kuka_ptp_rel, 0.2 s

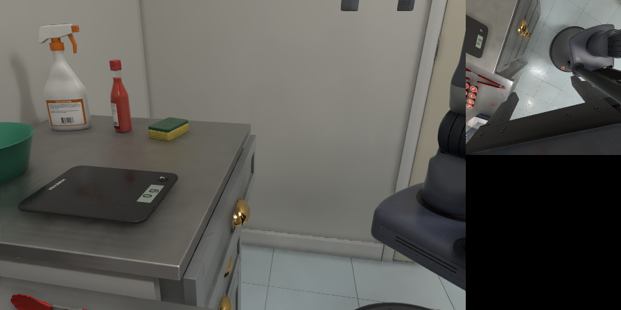R joints -88 13 51 0 115 88, 71 374 448, 0 0 -100, 0 -100 0, 110. Torso joints 399. Camera -250 825 440, 77 -51 -38, -56 -83 0

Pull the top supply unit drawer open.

PTP_REL {A1 -0.05, A2 0.08, A3 0.01, A4 -0.02, A5 -0.02, A6 0.04}
